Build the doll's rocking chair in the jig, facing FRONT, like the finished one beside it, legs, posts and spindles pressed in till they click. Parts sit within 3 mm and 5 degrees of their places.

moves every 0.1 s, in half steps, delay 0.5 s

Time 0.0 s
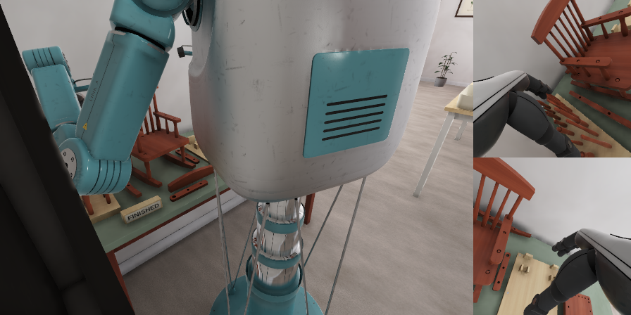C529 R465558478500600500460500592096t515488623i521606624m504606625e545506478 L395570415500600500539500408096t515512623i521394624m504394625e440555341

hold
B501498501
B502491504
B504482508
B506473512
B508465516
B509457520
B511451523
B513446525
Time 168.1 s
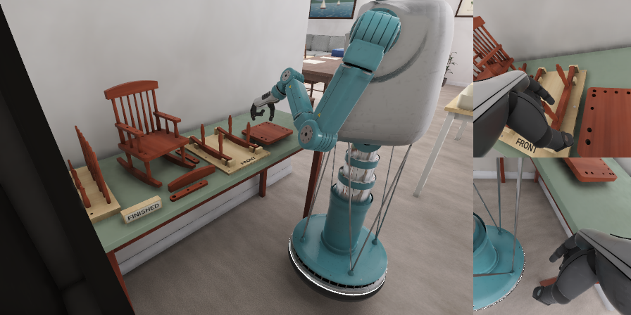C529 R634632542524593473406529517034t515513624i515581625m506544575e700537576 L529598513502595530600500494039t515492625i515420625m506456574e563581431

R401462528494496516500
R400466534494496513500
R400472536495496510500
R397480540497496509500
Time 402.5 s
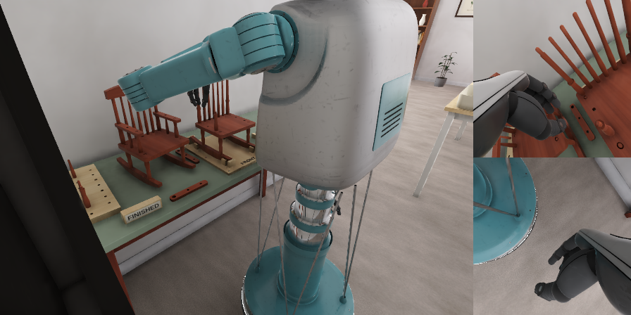C529 R613700475550575456444567549024t515519624i516574626m506543574e628581474 L464571481500600500574500433020t516469624i524434625m506434625e441538405

L416502428500484500500
L414504427500482500500
L413510428500480500500
L414516430500480500500
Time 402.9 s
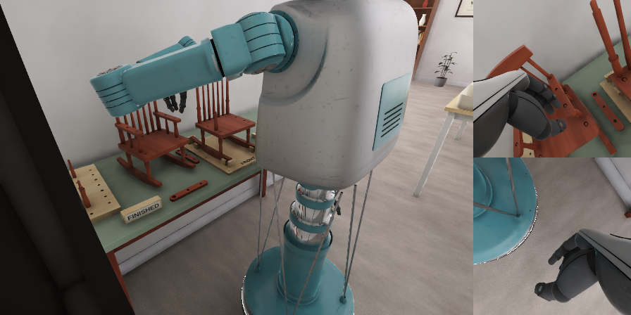C529 R613700475550575456444567549024t515519624i516574626m506543574e628581474 L446571466500600500580500441020t515471624i524435625m506435626e438534384

L415524431498480501500
L416530433498478501500
L420538435500478500500
L423544436500478500500
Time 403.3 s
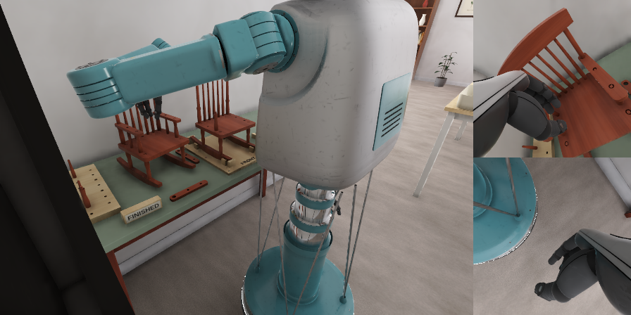C529 R613700475550575456444567549024t515519624i516574626m506543574e628581474 L428572451500600500587500451022t515472624i524434625m506435625e440528365

L424552437501480502500
L426558438499482503500
L430564440498484501500
L434568443500486500500
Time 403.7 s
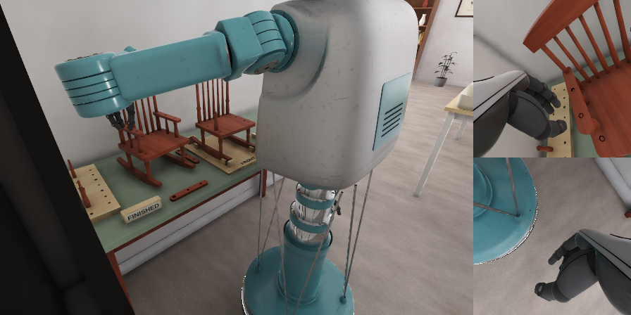C529 R613700475550575456444567549024t515519624i516574626m506543574e628581474 L409577437501600500593499464022t515472624i524434625m506435625e443524355

L443566449501488502500
L454556458501490502500e498512508
L470538472
L485516488
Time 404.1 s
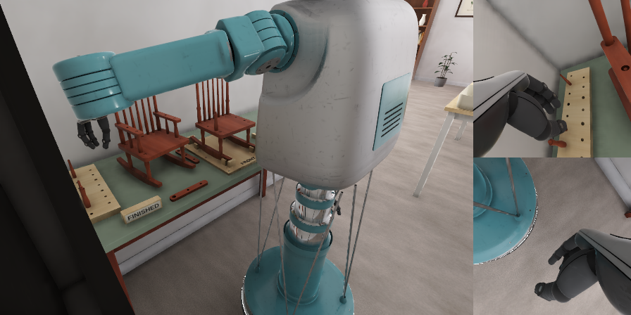C529 R613700475550575456444567549024t515519624i516574626m506543574e628581474 L393587423501600500598499478022t515472624i524434625m506435625e445524351

L498504497498498501500
hold
L501500502500500500500
hold
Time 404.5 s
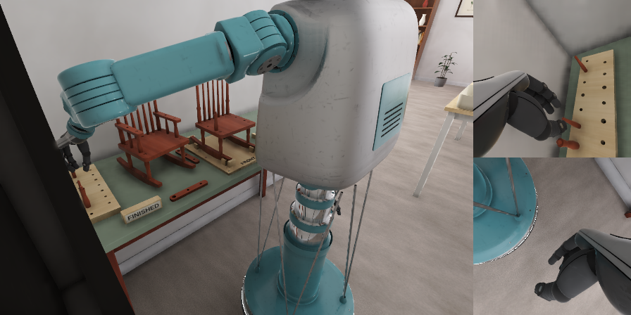C529 R613700475550575456444567549024t515519624i516574626m506543574e628581474 L381601412501600500599499487022t515472624i524434625m506435625e445527353

hold
L498524501
L499548503
L499562503
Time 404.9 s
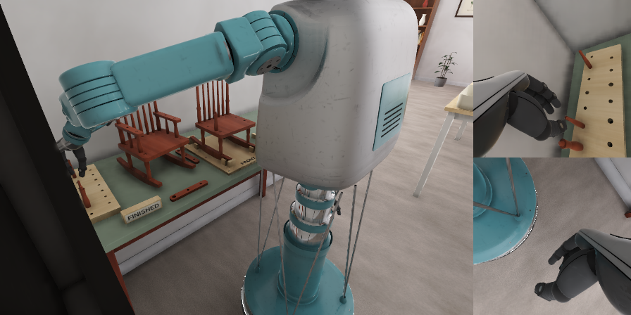C529 R613700475550575456444567549024t515519624i516574626m506543574e628581474 L379603411500600500599500489022t515472624i524434625m506435625e445528353

L500560500501500502500
L502560499
L500554500
L500534500
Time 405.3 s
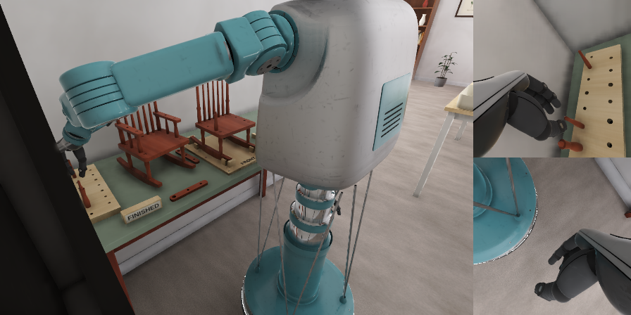C529 R613700475550575456444567549024t515519624i516574626m506543574e628581474 L379604411500600500599500488022t515472624i524434625m506435625e444529354

L500512500
hold
Lt500498500i500502500m500503500
Lt500495500i500504500m500505500
